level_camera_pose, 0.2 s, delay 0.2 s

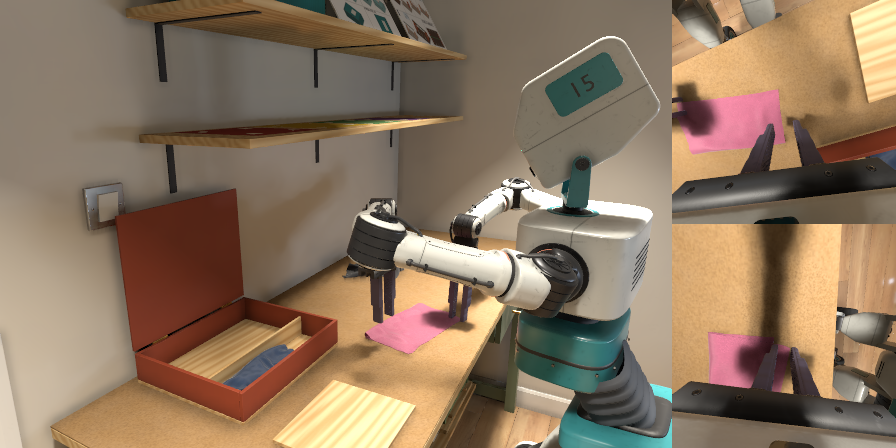R 338 583 1248, -3 100 2, 76 4 -65, 23. L 113 504 1088, 4 100 4, -66 6 -75, 35. Base. Camera 596, 0 25 97, 100 1 0
R584646562497600502576504435023 L528626522504600504434506425035 B500500500

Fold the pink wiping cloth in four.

R584646563497600502576503435017
